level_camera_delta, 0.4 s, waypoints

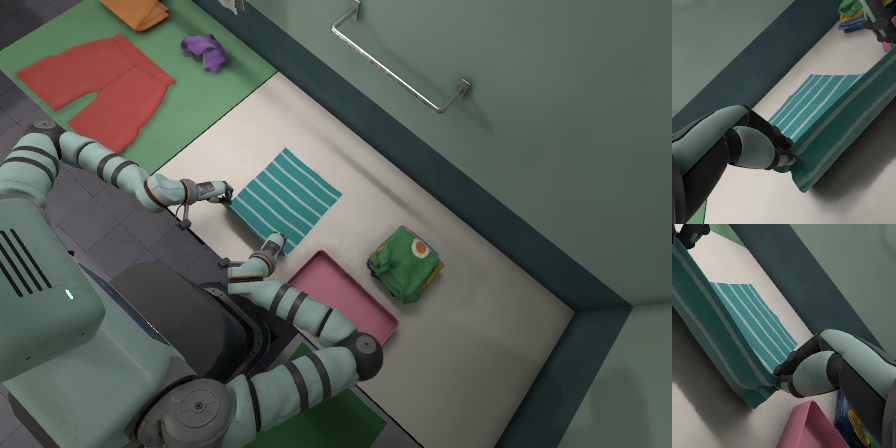R -67 956 242, 9 98 15, 48 -17 86, 0, tips 9 39 103, 17 36 103, 3 43 107. L -209 956 367, 22 97 -1, -79 18 -59, 0, tips 10 -38 104, 19 -42 105, 4 -43 106. Base. Camera 1037, 9 95 31, 100 -10 0

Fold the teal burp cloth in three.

R510501512495499502500t509533479i497480487m501485491 L509501511496499504500t508464477i496525486m501514492 B500500500
